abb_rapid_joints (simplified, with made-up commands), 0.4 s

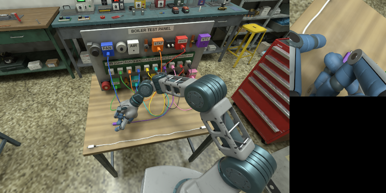R joints 50 -95 48 79 -48 31 69, 346 375 58, -37 54 -76, 93 27 -26, 6, tips 0 -39 158, -23 0 98, 0 -14 135, -1 0 151. Torso joints 589. Base. Head 9 50. Camera 16 175 698, 64 10 -76, 15 -99 0
MoveAbsJ [49.5,-95.2,48.5,79.4,-48.4,31.1,68.7], v10, fine, tool0;
g_MoveTo 5.8;
Set_thumb [0.0,-39.2,157.9];
Set_index [-23.3,0.0,98.3];
Set_middle [0.0,-14.4,134.6];
Set_ring [-1.3,0.0,150.9];
Set_torso [589.3];
Set_base [0.0,0.0,0.0];
Set_head [8.9,49.5];

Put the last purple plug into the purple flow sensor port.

MoveAbsJ [38.4,-82.6,55.7,69.7,-51.9,34.8,68.3], v150, fine, tool0;
g_MoveTo 10.4;
Set_thumb [0.0,-39.1,157.9];
Set_index [-23.4,0.0,98.3];
Set_middle [0.0,-10.5,139.7];
Set_ring [2.6,0.0,148.2];
Set_base [-0.1,0.0,0.0];
